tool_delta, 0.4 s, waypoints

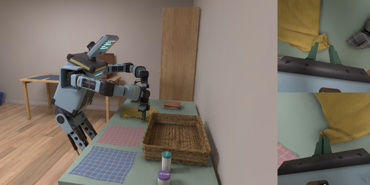R 49 596 1482, 1 100 8, 47 -8 88, 3. L 61 513 1828, 3 98 -18, 13 18 98, 33. Base. Camera 622, 0 25 97, 100 -1 0

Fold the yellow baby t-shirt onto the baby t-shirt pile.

R500500500500500500502 L543482475504497532500
